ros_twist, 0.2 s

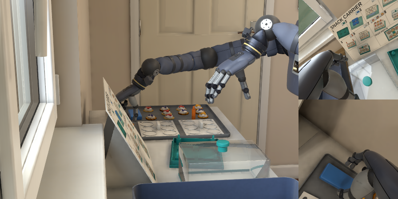R 747 -196 845, 0 0 -100, 99 -12 0, 61, tips 15 9 124, 24 85 126, 6 85 125, -10 40 66, -22 39 59. L 534 321 1051, 0 0 -100, -100 0 0, 96, tips 15 12 123, 21 -106 124, 4 -106 125, -13 -107 122, -28 -104 102. Base. Camera 1061 1617 1411, -21 -94 -26, -98 22 0

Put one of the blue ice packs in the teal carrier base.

right_twist: {linear: {x: 0.003, y: 0.001, z: -0.002}, angular: {x: 0.00, y: 0.00, z: 0.00}}
right_gripper: {position: 0.060}
right_thumb: {thumb_x: 0.000, thumb_y: 0.000, thumb_z: 0.000}
right_index: {index_x: 0.000, index_y: 0.000, index_z: 0.000}
right_middle: {middle_x: 0.000, middle_y: 0.000, middle_z: 0.000}
right_ring: {ring_x: 0.000, ring_y: 0.000, ring_z: 0.000}
right_little: {little_x: 0.000, little_y: 0.000, little_z: 0.000}
left_twist: {linear: {x: 0.000, y: 0.000, z: 0.000}, angular: {x: 0.00, y: 0.00, z: 0.00}}
left_gripper: {position: 0.096}
left_thumb: {thumb_x: 0.000, thumb_y: 0.000, thumb_z: 0.000}
left_index: {index_x: 0.000, index_y: 0.000, index_z: 0.000}
left_middle: {middle_x: 0.000, middle_y: 0.000, middle_z: 0.000}
left_ring: {ring_x: 0.000, ring_y: 0.000, ring_z: 0.000}
left_little: {little_x: 0.000, little_y: 0.000, little_z: 0.000}
cmd_vel: {linear: {x: 0.000, y: 0.000}, angular: {z: 0.00}}
